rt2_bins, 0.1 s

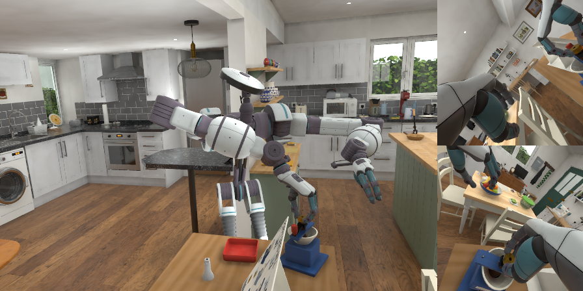R 721 25 187, 1 -1 -100, 83 55 0, 21, tips 22 37 153, 34 77 155, 8 79 155. L 744 296 231, 57 7 -82, -76 43 -49, 45, tips 21 -25 153, 33 -91 154, 9 -90 154. Base. Camera 1728 -460 691, -96 18 -20, 19 98 -5

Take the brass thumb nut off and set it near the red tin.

0 128 128 128 127 128 131 242 128 128 128 128 128 128 128 128 128 128 128 128 128 128 128 157 128 128 128 128 128 128 128 128 128 128 128 128
